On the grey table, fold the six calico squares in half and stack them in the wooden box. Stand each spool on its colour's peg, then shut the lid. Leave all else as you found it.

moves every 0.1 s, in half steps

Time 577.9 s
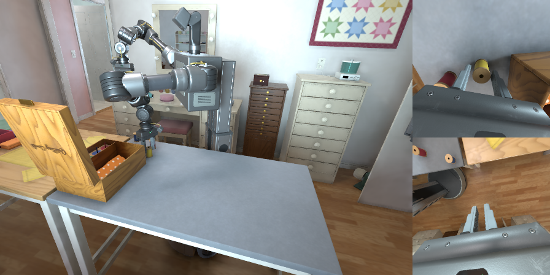C526 R372571591500600499402500521015e392488649 L426643498500600500444500417047e415545445

L500500500
hold
hold
L500500500502500501493
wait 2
L502500501500500500493
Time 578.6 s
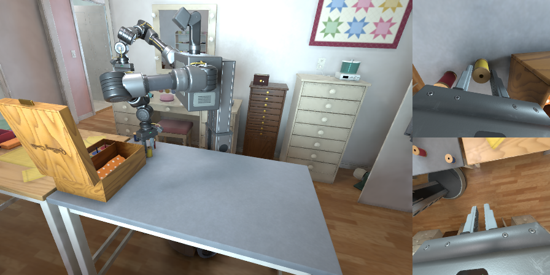C526 R372571591500600500402500521015e392488649 L426643498500600501444501417040e416545444

hold
L500500500500500500493
L500500500
hold
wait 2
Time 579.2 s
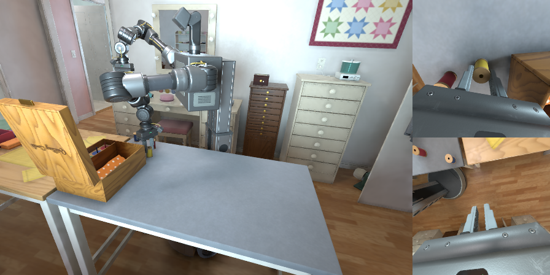C526 R372571591500600499402500521015e392488649 L426643498500600501444501417035e416546445

L500482500e498476506
L500460500
L500434500498500499500
L500420500498498499500
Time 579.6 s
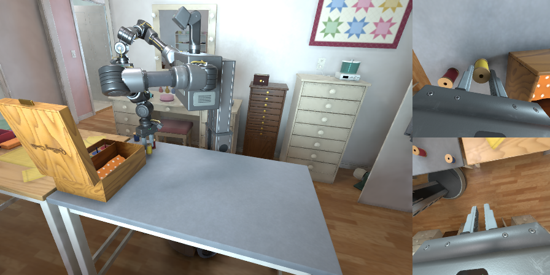C526 R372571591500600500402500521015e392488649 L426636498500600500445500417035e415538445

L498408499498494499500
L492410491498490499500
L481414479500486500500
L470424469500482500500
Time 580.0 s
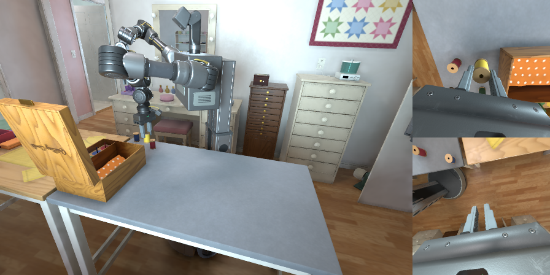C526 R372571591500600499402501521015e392488649 L424618496500600500450500414035e418522443

L458436461500478500500
L451452455500474500500e540456458
L448468452500470500500
L447480450500468500500
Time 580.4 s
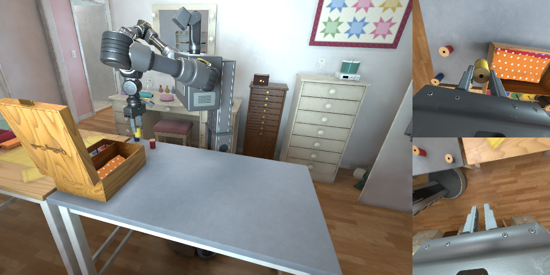C526 R373571591500600499402501521015e392488649 L415608488500600500466500406035e426513434

L442486446500466500500
L437490440500466500500
L434494437500466500500
L434496437499466502500
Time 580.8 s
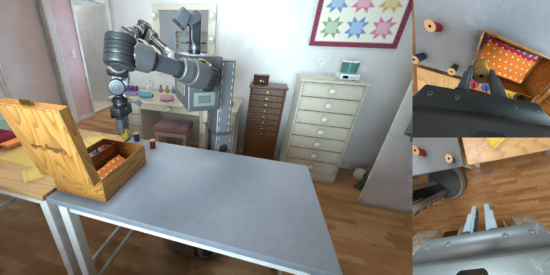C526 R372571591500600499402500521015e392488649 L403606476501600500489501401035e431513428

L438500443497466501500e507502490
L442500446497466501500e504502495
L443502448500466500500e501504496
L443504446500466500500
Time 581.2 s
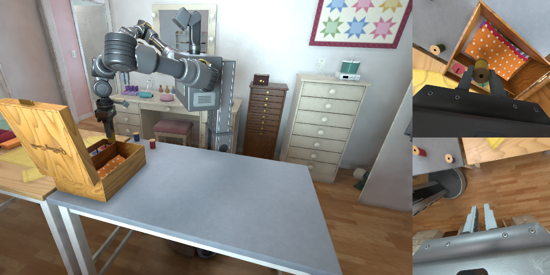C526 R372571591500600499402500521015e392488649 L391606465501600500512500401035e432514426

L440506443499464502500
L437508440497464501500
L435510440499466502500
L437510440499468502500
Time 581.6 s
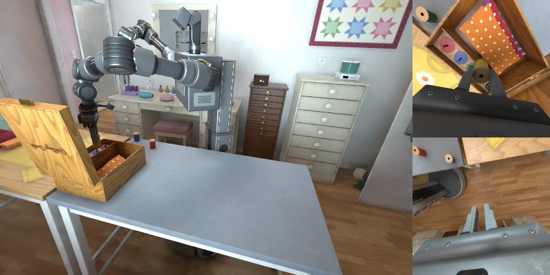C526 R372571591500600500402500521015e392488649 L379607453501600500536500407035e430518427

L447508450500472500500
L461506463498480499500
L479504481497490501500
hold
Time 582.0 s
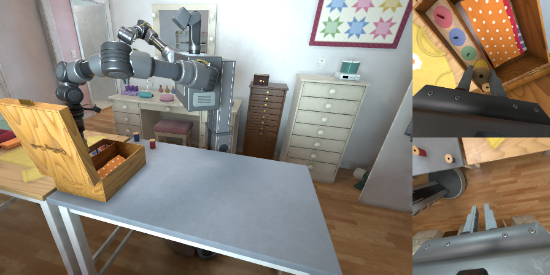C526 R372571591500600500402500521015e392488649 L370609445501600500549500413035e427521430

L500500500
hold
hold
L492502498
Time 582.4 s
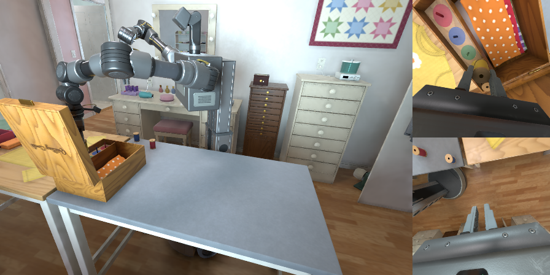C526 R372571591500600500402500521015e392488649 L370609445500600500549500413035e427521430

L485504495
L478508491
L472510489
L471514487
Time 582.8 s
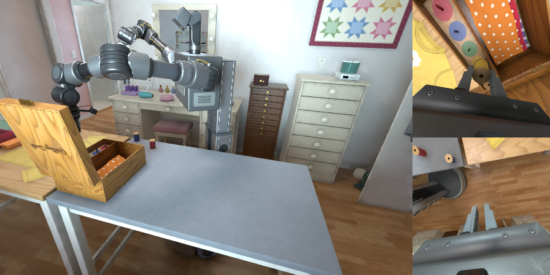C526 R372571591500600500402500521015e392488649 L366610443500600500549500413035e424522433

L473516487
L483518493502498501500
L492518498
hold
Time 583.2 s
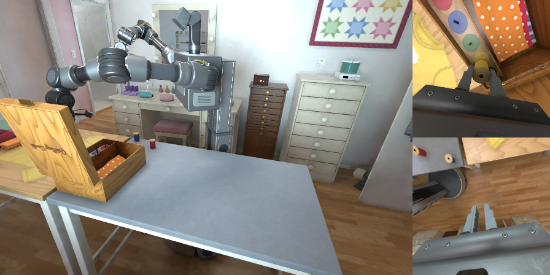C526 R372571591500600500402500521015e392488649 L362614442500600501550500413035e421526436

hold
hold
L502500501
L503504499498502499500e499494504
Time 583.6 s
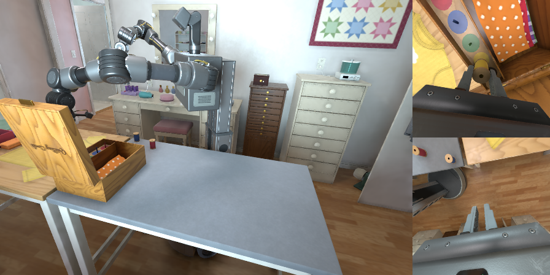C526 R372571591500600499402500521015e392488649 L363614442500600501550500413035e421526436

L503508499497502501500
L500510500
L500510500
L500512500
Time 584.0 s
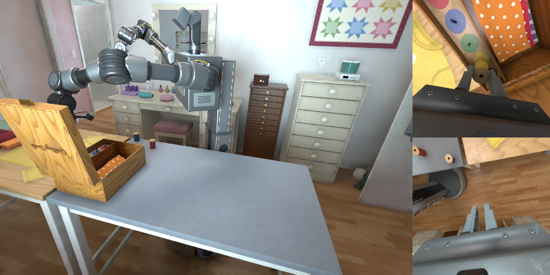C526 R372571591500600499402500521015e392488649 L363616442500600500549500413035e421526436

L500512500
L500512500
L500510500
L502510501
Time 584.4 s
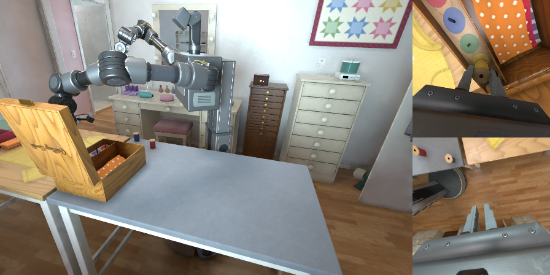C526 R372571591500600499402500521015e392488649 L363619442500600500549500413035e421528436

L503510499
L501510498
L500510500
L500512500
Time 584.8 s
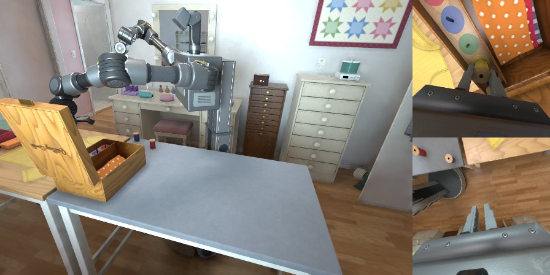C526 R372571591500600500402500521015e392488649 L363621442500600500549500413035e421529436

L500512500
L500512500
L500510500
L500510500
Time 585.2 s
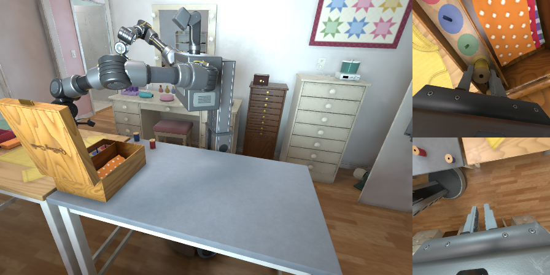C526 R372571591500600500402500521015e392488649 L363623442500600500549500413035e421531436

L500510500
L500500500
hold
hold
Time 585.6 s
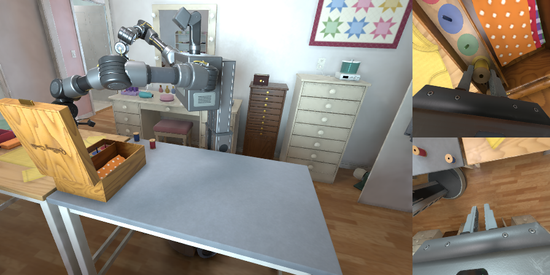C526 R372571591500600499402500521015e392488649 L363623442500600500549500413035e421531436

hold
hold
hold
L502500501500500500511
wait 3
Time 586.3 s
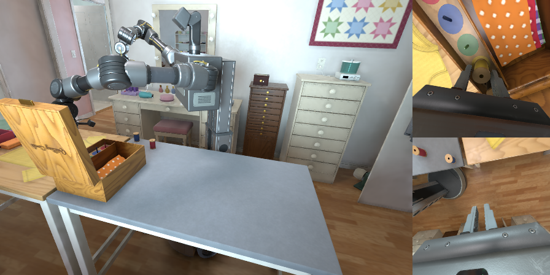C526 R372571591500600499402500521015e392488649 L363623442499600500549500413046e421531436

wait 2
L500498500
L500488500
L500474500
L500466500501500498500
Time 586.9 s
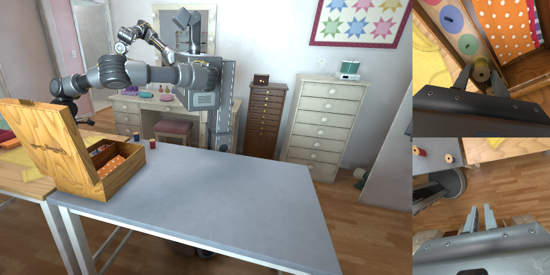C526 R372571591500600500402501521015e392488649 L363621442499600500549500413046e421530436

L500464500
L500476500
L500488500
hold
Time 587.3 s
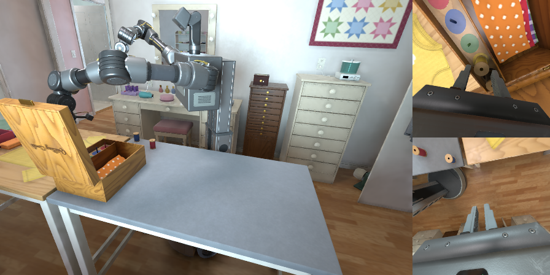C526 R372571591500600499402500521015e392488649 L363616442500600500549500413046e421527437

hold
L505486512500504500506
L509474526500510500500
L516472549501516503500
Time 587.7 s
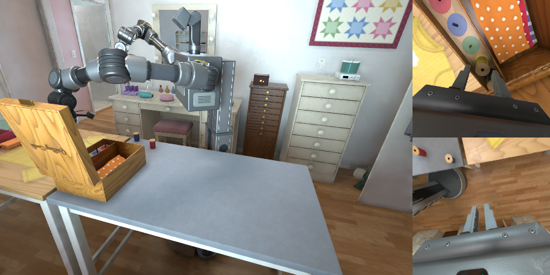C526 R372571591500600500402501521015e392488649 L363614444500600500546500411052e422525436

L523480568502520501500
L524490577500526500500
L524498577500530500500e493484517
L527502582500532500500
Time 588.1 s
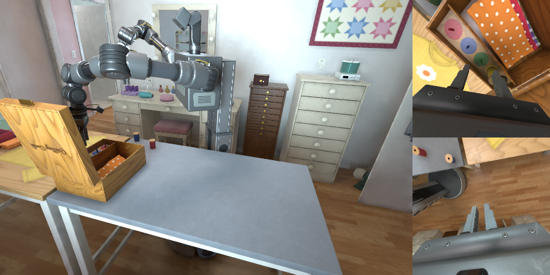C526 R373571591500600500402500521015e392488649 L368611458500600500531500405052e422522437

L529502589501532498500
L531504594501530498500
L531504594500530500500
L531506594502530501500
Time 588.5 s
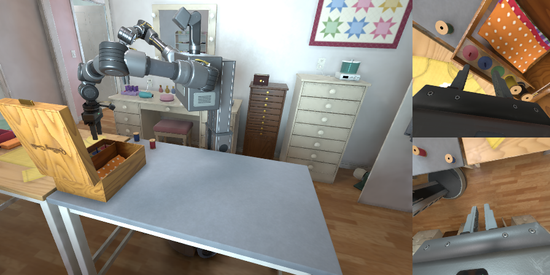C526 R372571591500600500402500521015e392488649 L374612476500600500510500401052e419521442

L530506591502532501500e480496542
L527508586501530498500e482492545
L527512582500528500500
L527524582500524500500
